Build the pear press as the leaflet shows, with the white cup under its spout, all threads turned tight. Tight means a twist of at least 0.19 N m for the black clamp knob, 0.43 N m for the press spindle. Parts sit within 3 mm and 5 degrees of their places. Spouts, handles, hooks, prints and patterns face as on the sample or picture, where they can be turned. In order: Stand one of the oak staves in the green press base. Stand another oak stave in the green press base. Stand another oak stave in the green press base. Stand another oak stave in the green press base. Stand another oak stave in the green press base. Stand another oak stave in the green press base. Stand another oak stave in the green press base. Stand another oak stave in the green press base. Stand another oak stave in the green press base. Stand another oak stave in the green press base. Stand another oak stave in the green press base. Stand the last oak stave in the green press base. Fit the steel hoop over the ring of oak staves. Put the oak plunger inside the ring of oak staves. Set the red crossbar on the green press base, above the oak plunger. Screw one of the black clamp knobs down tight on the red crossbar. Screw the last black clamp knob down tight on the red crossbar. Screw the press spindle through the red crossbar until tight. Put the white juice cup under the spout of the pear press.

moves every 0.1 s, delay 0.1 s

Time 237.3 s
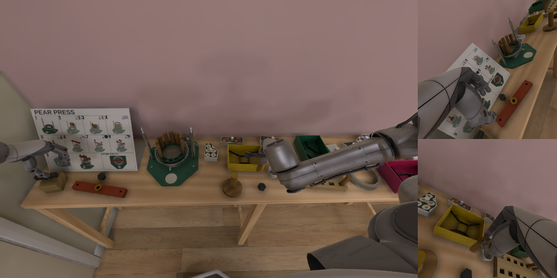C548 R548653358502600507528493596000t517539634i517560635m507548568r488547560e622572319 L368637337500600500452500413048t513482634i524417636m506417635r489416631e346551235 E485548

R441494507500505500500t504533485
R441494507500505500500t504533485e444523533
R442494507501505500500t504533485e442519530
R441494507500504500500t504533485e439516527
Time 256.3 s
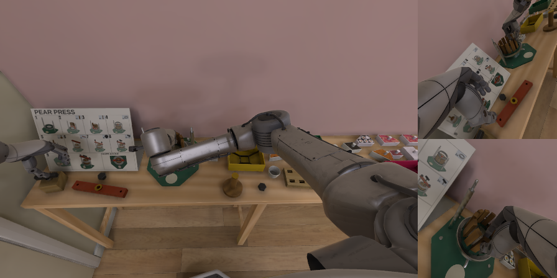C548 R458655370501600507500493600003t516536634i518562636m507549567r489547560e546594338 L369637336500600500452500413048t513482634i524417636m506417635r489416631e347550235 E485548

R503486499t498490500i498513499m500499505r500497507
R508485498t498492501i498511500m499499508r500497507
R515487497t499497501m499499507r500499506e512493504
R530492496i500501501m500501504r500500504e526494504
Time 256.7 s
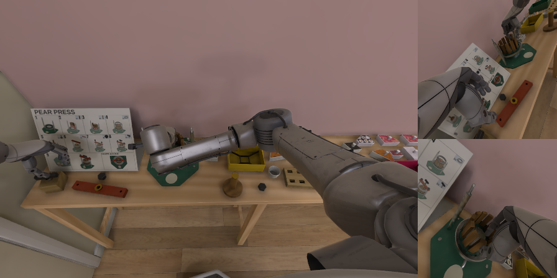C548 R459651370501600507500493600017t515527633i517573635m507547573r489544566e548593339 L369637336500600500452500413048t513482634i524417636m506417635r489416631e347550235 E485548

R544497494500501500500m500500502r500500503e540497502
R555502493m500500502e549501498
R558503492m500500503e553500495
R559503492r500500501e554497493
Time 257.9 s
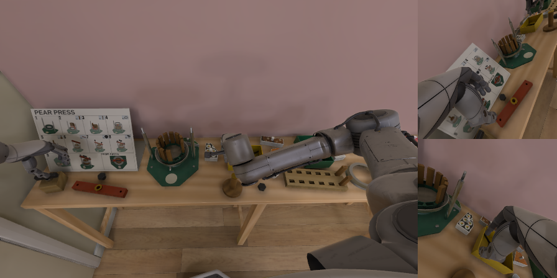C548 R524653361501600508503492600018t515527634i517575636m507547580r489544572e612583324 L368637336500600500452500413048t513482634i524417636m506417635r489416631e346551235 E485548

R559503492500501500500e544476470
R558503492500501500500e541473469
R559502492500501500500e538472466
R558502492500501500500e534470466
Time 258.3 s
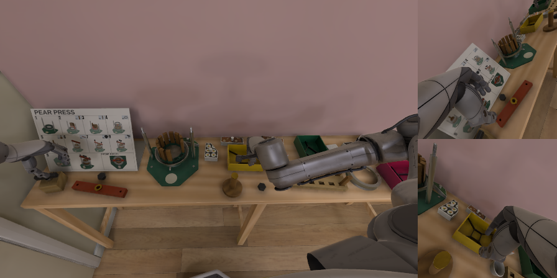C548 R548654358501600507504493600018t515527634i517575636m507547580r489544572e630571311 L368637336500600500452500413048t513482634i524417636m506417635r489416631e346551235 E485548

R558502491500501500500e528468468
R558503491500501500500
R558502492
R558503492500501500500
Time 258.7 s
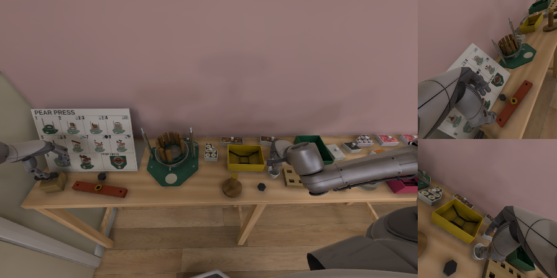C548 R568655356501600507505493600018t515527634i517575636m507547580r489544572e639562300 L368637337500600500452500413048t513482634i524417636m506417635r489416631e346551235 E485548

R558503492
R558503492500501501500
R559502492
R559502491500501500500
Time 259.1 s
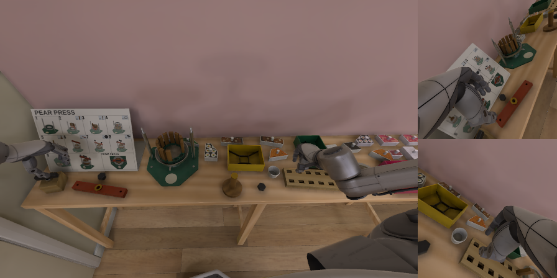C548 R595657353500600507506493600018t515527634i517575636m507547580r489544572e646546285 L368637337500600500452500413048t513482634i524417636m506417635r489416631e346551236 E485548

R558502491
R557502492500501500500
R555502492
R549502493
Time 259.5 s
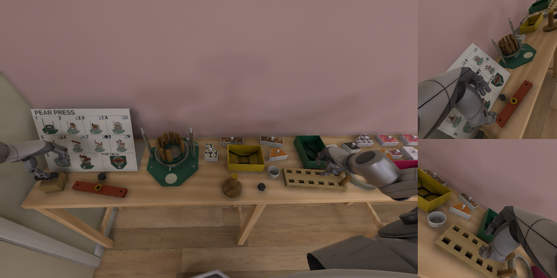C548 R615658350500600507507493600018t515527634i517575636m507547580r489544572e647540280 L368637337500600500452500413048t513482634i524417636m506417635r489416631e346551236 E485548

R541502493
R535501494
R526502495e502502494
R517501497e504506489
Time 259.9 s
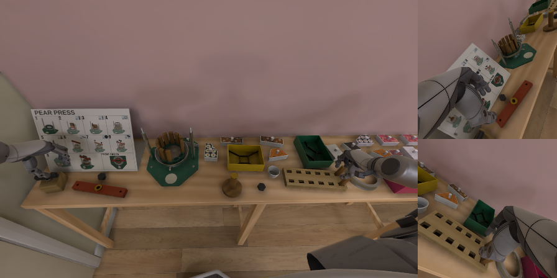C548 R634659347500600507507493599018t515527634i517575636m507547580r489544572e647537277 L368637337500600500452500413048t513482634i524417636m506417635r489416631e346551236 E485548

R512500497e506510484
R510499497e507512481
R511499497e507513480
R510500498e506514482
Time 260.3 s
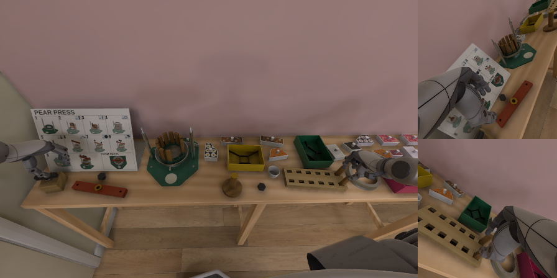C548 R639660347500600507507493600018t515527634i517575636m507547580r489544572e650541270 L368637337500600500452500413048t513482634i524417636m506417635r489416631e346551236 E485548

R510499499e505513483
R511500498501501500500e505514482
R509503497
R507506497
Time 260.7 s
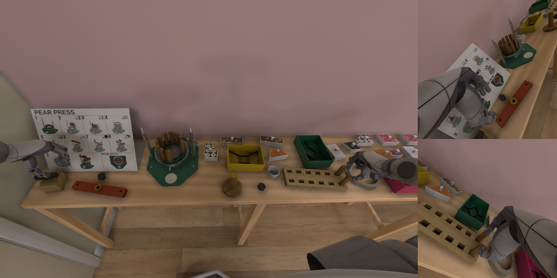C548 R643660346500600507508493599018t515527634i517575636m507547580r489544572e651544264 L368637337500600500452500413048t513482634i524417636m506417635r489416631e346551236 E485548

R503505499
R501503499
hold
hold
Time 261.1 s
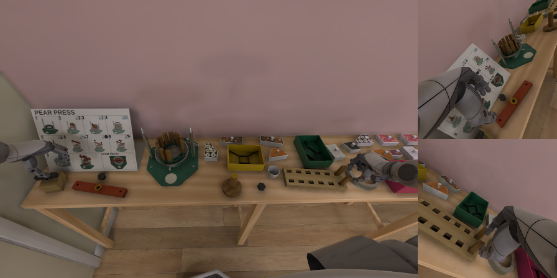C548 R645662346500600507508493599018t515527634i517575636m507547580r489544572e652549261 L368637337500600500452500413048t513482634i524417636m506417635r489416631e346551236 E485548

hold
hold
R501502499500498500500t501503500i500497500
R501506499499496500500t501505500i500494500
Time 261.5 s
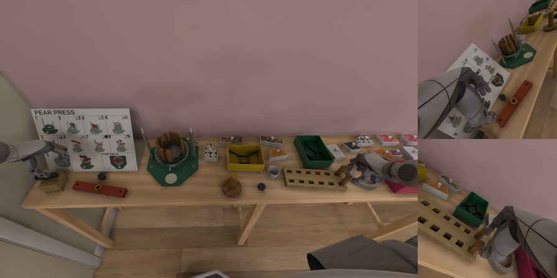C548 R645662346500600507507493599017t515528634i517574636m507547580r489544572e653551260 L368637337500600500452500413048t513482634i524417636m506417635r489416631e346551236 E485548

R502511498t501505500
R501512499500498500500t501505500i500494500e500525488
R500511500t501504500i500494500e499520495
R500508500t501504500i501494500e499513498
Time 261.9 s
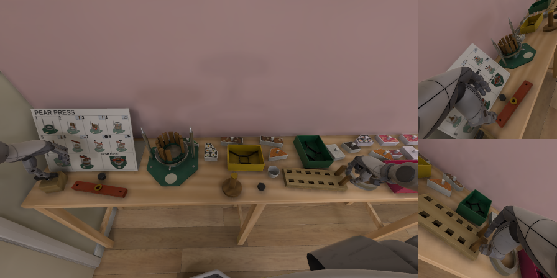C548 R645667346500600506504494600007t516534634i517566636m507547580r489544572e653562254 L368637337500600500452500413048t513482634i524417636m506417635r489416631e346551236 E485548

Rt501504500i501494500e499505502
Rt501504500i501494500e500500501
Rt500504500i500494500e500499502
R500500498500499500500t501512496i502487495m500500499r500500499e500500501
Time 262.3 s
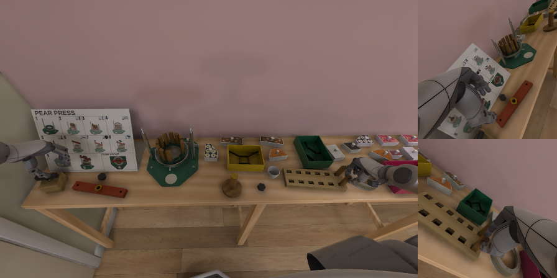C548 R645669346500600507504493600002t516537635i517562637m507547580r489544572e653563254 L368637337500600500452500413048t513482634i524417636m506417635r489416631e346551236 E485548

Rt503524490i505475488m500500497r500500497
R500499499t504535483i507467480m500500496
R500492499t504534484i507468482r500500497
R500486499t504534484i507467482m500500497r500500497
